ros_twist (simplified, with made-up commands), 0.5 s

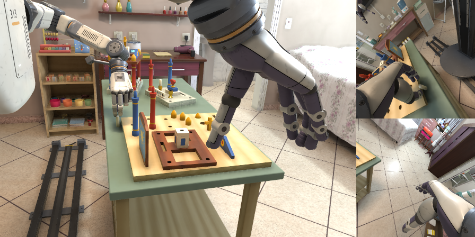R 484 -419 287, 0 0 -100, 100 0 0, 96, tips 15 -12 123, 21 106 124, 4 106 125, -13 107 122, -28 104 102. L 348 281 66, 1 0 -100, 0 100 0, 31, tips 15 -24 125, 24 -70 126, 6 -70 126, -10 -40 66, -21 -39 60. Base. Camera 294 -704 439, 26 89 -38, 96 -26 5

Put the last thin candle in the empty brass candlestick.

right_twist: {linear: {x: 0.000, y: 0.000, z: 0.000}, angular: {x: 0.00, y: 0.00, z: 0.00}}
right_gripper: {position: 0.096}
right_thumb: {thumb_x: 0.000, thumb_y: 0.000, thumb_z: 0.000}
right_index: {index_x: 0.000, index_y: 0.000, index_z: 0.000}
right_middle: {middle_x: 0.000, middle_y: 0.000, middle_z: 0.000}
right_ring: {ring_x: 0.000, ring_y: 0.000, ring_z: 0.000}
right_little: {little_x: 0.000, little_y: 0.000, little_z: 0.000}
left_twist: {linear: {x: 0.000, y: 0.000, z: -0.017}, angular: {x: 0.01, y: 0.02, z: 0.00}}
left_gripper: {position: 0.019}
left_thumb: {thumb_x: 0.000, thumb_y: -0.012, thumb_z: 0.000}
left_index: {index_x: 0.000, index_y: 0.012, index_z: 0.000}
left_middle: {middle_x: 0.000, middle_y: 0.012, middle_z: 0.000}
left_ring: {ring_x: 0.000, ring_y: 0.000, ring_z: 0.000}
left_little: {little_x: 0.000, little_y: 0.000, little_z: 0.000}
cmd_vel: {linear: {x: 0.000, y: 0.000}, angular: {z: 0.000}}
